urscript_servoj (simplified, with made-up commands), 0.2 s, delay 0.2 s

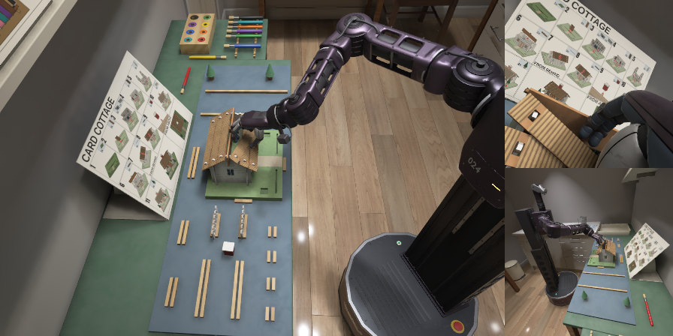R joints 84 74 -97 113 26 -71 101, 529 -382 145, 32 -10 -94, 70 -65 30, 33, tips 13 16 104, 20 62 105, 6 62 105, -8 35 51, -18 33 46. Torso joints 693. Base. Camera 709 240 877, -18 -58 -80, -93 36 -5
servoj([1.4583, 1.2860, -1.6928, 1.9663, 0.4574, -1.2419, 1.7561])
rq_move(150)
set_thumb([0.013, 0.016, 0.104])
set_index([0.020, 0.062, 0.105])
set_middle([0.006, 0.062, 0.105])
set_ring([-0.008, 0.035, 0.051])
set_little([-0.018, 0.033, 0.046])
set_torso([0.693])
set_base([0.000, 0.000, 0.0000])

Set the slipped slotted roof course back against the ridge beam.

servoj([1.4924, 1.3151, -1.6647, 2.0327, 0.4967, -1.2983, 1.7249])
set_thumb([0.012, 0.016, 0.104])
set_ring([-0.008, 0.034, 0.055])
set_little([-0.017, 0.033, 0.048])
set_base([0.000, 0.000, -0.0003])
